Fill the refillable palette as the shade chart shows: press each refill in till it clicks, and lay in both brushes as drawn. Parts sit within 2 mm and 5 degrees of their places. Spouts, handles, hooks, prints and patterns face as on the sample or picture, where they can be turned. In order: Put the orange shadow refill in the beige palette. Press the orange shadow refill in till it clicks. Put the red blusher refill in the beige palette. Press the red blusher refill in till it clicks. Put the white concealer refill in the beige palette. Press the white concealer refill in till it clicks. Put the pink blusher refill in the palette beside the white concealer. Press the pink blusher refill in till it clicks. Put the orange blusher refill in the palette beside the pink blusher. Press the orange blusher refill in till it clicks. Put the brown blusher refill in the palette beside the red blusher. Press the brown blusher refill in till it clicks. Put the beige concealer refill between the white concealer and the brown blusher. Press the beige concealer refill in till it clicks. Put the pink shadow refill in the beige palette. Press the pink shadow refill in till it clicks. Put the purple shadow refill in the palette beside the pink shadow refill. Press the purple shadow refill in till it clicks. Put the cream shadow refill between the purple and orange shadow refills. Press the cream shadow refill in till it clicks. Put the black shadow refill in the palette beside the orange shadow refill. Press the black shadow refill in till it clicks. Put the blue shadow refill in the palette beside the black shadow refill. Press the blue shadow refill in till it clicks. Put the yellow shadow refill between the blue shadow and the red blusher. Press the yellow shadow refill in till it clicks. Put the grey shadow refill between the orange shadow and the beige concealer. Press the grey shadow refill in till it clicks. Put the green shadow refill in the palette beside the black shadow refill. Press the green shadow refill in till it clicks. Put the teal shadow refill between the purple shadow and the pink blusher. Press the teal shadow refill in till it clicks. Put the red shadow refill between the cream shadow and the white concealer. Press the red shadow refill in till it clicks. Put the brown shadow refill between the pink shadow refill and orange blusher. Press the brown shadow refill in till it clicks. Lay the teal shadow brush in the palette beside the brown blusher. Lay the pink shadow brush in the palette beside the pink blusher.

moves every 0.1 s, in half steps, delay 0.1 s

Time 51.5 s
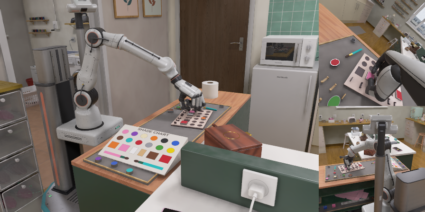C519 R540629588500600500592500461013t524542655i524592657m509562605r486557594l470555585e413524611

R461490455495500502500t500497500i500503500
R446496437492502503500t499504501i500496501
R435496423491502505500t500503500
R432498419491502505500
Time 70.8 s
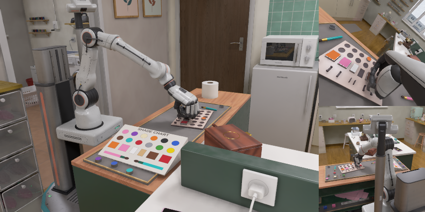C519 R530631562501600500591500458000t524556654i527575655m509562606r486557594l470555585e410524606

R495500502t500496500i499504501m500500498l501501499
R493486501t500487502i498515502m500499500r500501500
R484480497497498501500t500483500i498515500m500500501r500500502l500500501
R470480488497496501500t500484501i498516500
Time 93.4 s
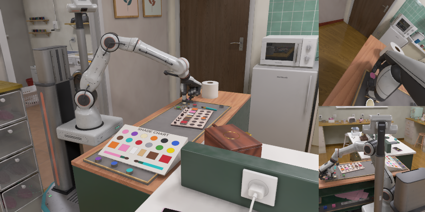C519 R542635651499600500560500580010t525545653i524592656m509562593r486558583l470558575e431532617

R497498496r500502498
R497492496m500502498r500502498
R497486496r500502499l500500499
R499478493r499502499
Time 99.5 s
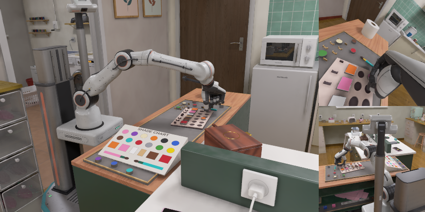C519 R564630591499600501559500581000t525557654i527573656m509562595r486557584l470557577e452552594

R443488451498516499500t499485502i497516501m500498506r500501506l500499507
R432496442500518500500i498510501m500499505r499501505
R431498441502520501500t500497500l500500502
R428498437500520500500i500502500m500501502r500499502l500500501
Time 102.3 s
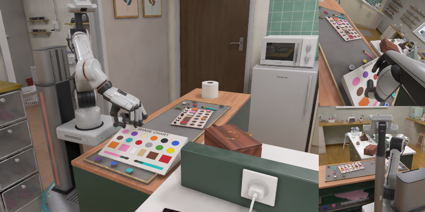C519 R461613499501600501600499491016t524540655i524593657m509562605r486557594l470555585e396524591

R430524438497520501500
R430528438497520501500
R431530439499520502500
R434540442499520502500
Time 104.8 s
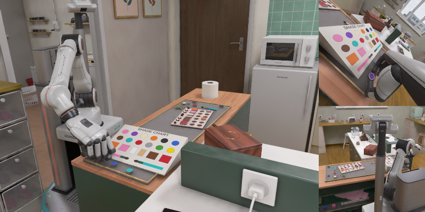C519 R433633472500600501592500462016t524540655i524593657m509562605r486557594l470555585e391530575

R499506502t500506500i500495500
R499504502
Ri501495500
Ri501495500
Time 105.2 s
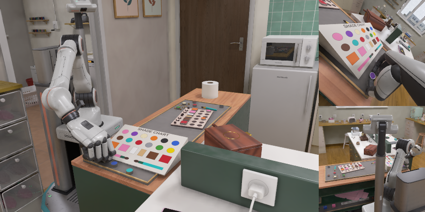C519 R434635472500600501592500462010t525545655i525591656m509562605r486557594l470555585e392530575

Rt500498499i500499500
R498502504t500501498i500497499m500500497r500501497l501501498
R499496506t501504497i501494497m500499495r500500496l501501496
R505484509t501505497r500500496
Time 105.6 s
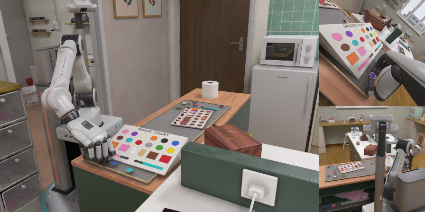C519 R434635472500600501592500462010t524544654i525590656m509562605r486557593l470555584e392530575

R521466521t500506498i501493498m500500495r500500496l501501496
R537454533m500500495r500500496l501501496
R553444547r500500496
R563440558t500507498m500500496r500501496l500501497
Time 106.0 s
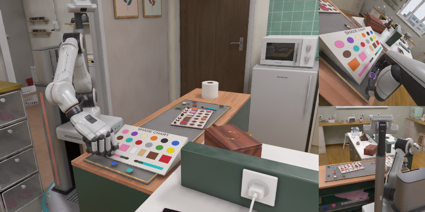C519 R438629476500600500592500462008t525545654i525587656m509561598r486557588l470557579e392528580

R567440560t501507498i501493498m500500496r500501496l500501497
R567446560
R567458560i501493497m500501496r499501496l500501497
R569472561
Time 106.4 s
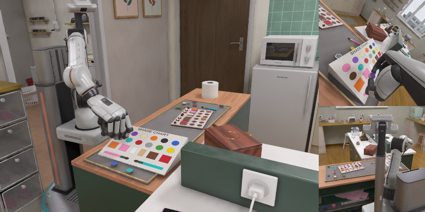C519 R454616490500600500592500462007t525546654i525587657m509561593r486558583l470558575e394523595

R569482561
R567488560m500502498r500502499l500501499
R568492558
R568496558
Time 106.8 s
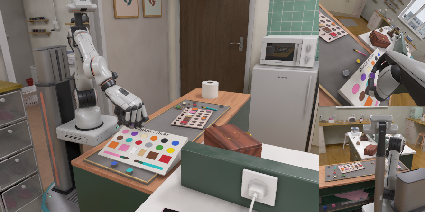C519 R467612502499600500592501462008t525546654i525587656m509563590r486559580l469559573e394522601

R567498560r499502499
R567500560
R566502558
R566506558501498498500
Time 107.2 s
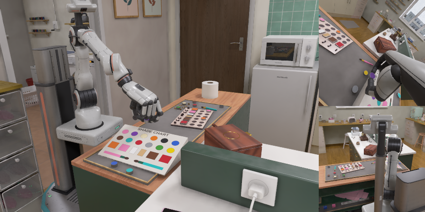C519 R482612515499600500592501462009t525546654i525587656m509564589r485561579l469560572e394521605

R567514560
R567518560
R567524560
R566528558
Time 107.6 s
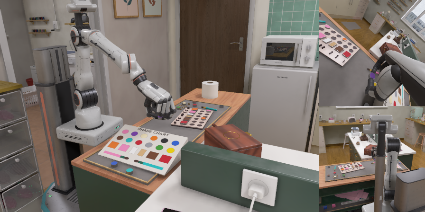C519 R497615527499600501593501463009t525546654i525587656m509564589r485561579l469560572e396521606

R567530560
R567530560
R567530560
R567528560
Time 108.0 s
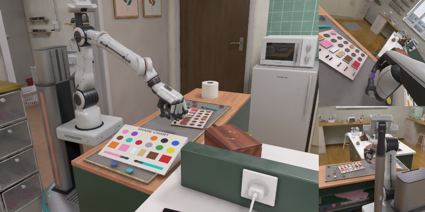C519 R512622540499600500593501463009t525546654i525587656m509564589r485561579l469560572e401522605

R568520558
R568514558
R565508559
R567502560
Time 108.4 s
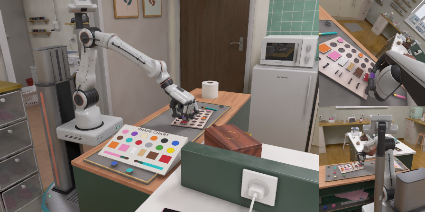C519 R527627553498600500593502463009t525546654i525587656m509564589r485561579l469560572e409524604

R567500560
R568498558
R565498559
R565498559501498498500
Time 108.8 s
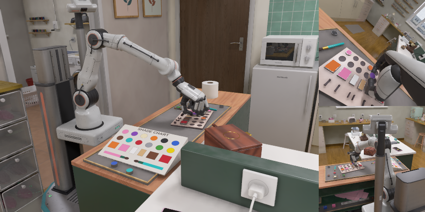C519 R542628566499600500593501463009t525546654i525587656m509564589r485561579l469560572e418526605

R564502557
R558506551
R541508539
R524504525
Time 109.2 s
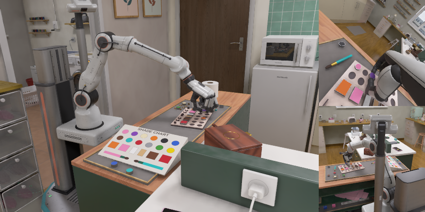C519 R556629579498600500593502463009t525546654i525587656m509564589r485561579l469560572e428531607

R509500509
hold
hold
hold
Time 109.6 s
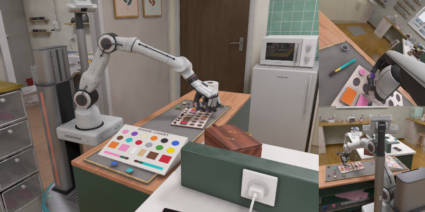C519 R560630582499600500593501463009t525546654i525587656m509564589r485561579l469560572e431532607

hold
R496498498
R495496496
hold
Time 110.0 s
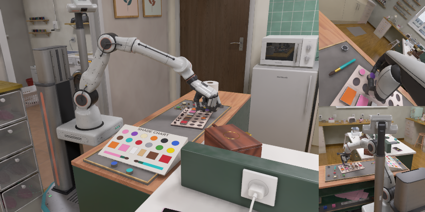C519 R559629582499600500593501463009t525546654i525587656m509564589r485561579l469560572e431532607

hold
hold
R498504499
R498508499
R498512499
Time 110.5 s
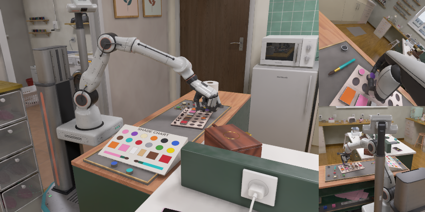C519 R559630581499600500593501463009t525546654i525587656m509564589r485561579l469560572e430532607

R498510499t500505499i501495498
R498508499t500502499i500498499
Rt500499500i500501500
R498500499t500499500i500501500
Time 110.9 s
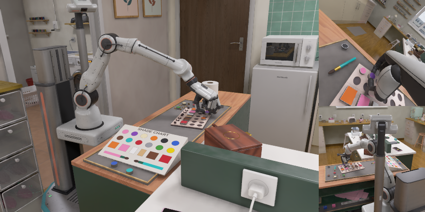C519 R559632581499600500593501463010t525545655i525587656m509564589r485561579l469560572e431532607

Rt500498500i500502500
Rt500498500i500503500
R496498500t500497499
R496486500i499503500
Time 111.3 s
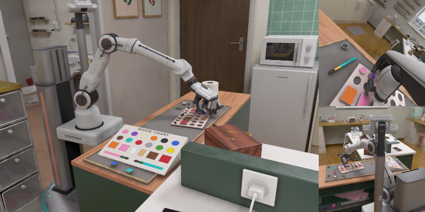C519 R559633581499600500593501463013t525543655i525589656m509564589r485561579l469560572e431532607

R498474499t500505500i500498501m499498517r501496514l501496512
R500474500t500507501i500496501
R498484499l501497510
R498492499i501494499
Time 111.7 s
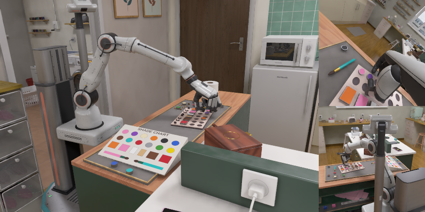C519 R559629581499600500593501463009t525545654i525589657m509561602r486557590l469556582e430532607

R498494499t500501500i501494499m500500501
R498498499t500502500i501494500
R498500499t500503500i500495500
R498502499t500503500i500495500
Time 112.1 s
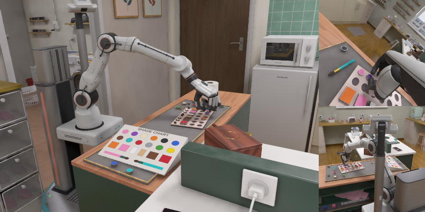C519 R559628581499600500593501463003t525548655i526583657m509561605r486557593l470555585e430532607

R498502499t500504500i501494500
R497504501t500504500i501495500
R496504500t500504500i501495500
R496508498t500504500
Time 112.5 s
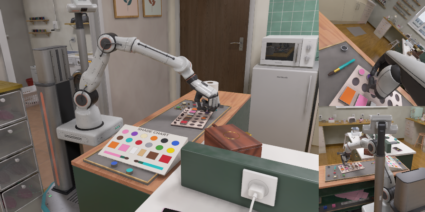C519 R560629581499600500593501463000t525553655i527577657m509561605r486557593l470555585e430532607

R498510499t500504499
R498514499t500505500
R497520501t500502499i500498499l500500499
R497524501t500504498i500495498m500500496r500500497l501501497
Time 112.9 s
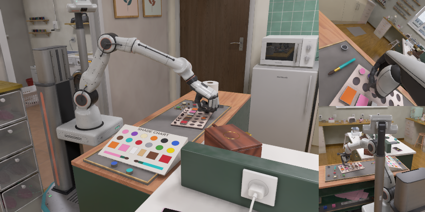C519 R560630581500600500593500463000t525556655i527574656m509561605r486557593l470555585e431532607

R497530501t501506496i501493496r500500496l501501496
Ri501493497m500500495r500500496l501501496
Ri501494498m500500495r500500496l501501496
Rr500500496
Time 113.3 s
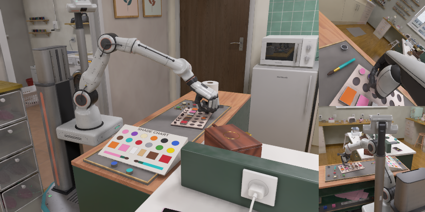C519 R560631581501600501593500463000t524556653i527573654m509562601r486557590l470556581e431532607

Rm500500496r499501496l500501497
Rm500500496r499501496l500501497
R493518501
R493510501t501506499m500500497r500501497l500501498
